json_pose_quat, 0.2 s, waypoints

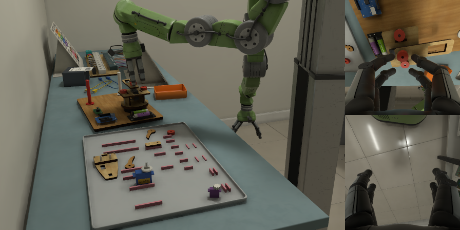R 71 -458 519, 0 0 -100, 99 13 0, 126, tips 18 -74 147, 18 74 147, -18 74 147, -18 -74 147. L 552 -31 953, -10 -2 -99, 27 -96 -1, 34, tips 18 26 146, 18 -25 147, -18 -23 146, -18 23 146. Base. Camera 314 1283 1314, 8 -93 -36, -100 -7 -3
{"right": {"position": [0.071, -0.458, 0.519], "rotation": [0.001, -0.659, -0.752, -0.001], "gripper": 0.126, "thumb": [0.018, -0.074, 0.147], "index": [0.018, 0.074, 0.147], "middle": [-0.018, 0.074, 0.147], "ring": [-0.018, -0.074, 0.147]}, "left": {"position": [0.552, -0.031, 0.953], "rotation": [0.003, 0.989, 0.137, -0.052], "gripper": 0.034, "thumb": [0.018, 0.026, 0.146], "index": [0.018, -0.025, 0.147], "middle": [-0.018, -0.023, 0.146], "ring": [-0.018, 0.023, 0.146]}, "base": [0.000, 0.000, 0.000]}

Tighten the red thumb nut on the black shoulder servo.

{"left": {"position": [0.556, -0.037, 0.954], "rotation": [0.013, 0.927, 0.372, -0.046], "index": [0.018, -0.025, 0.146], "middle": [-0.018, -0.024, 0.146], "ring": [-0.018, 0.025, 0.146]}}
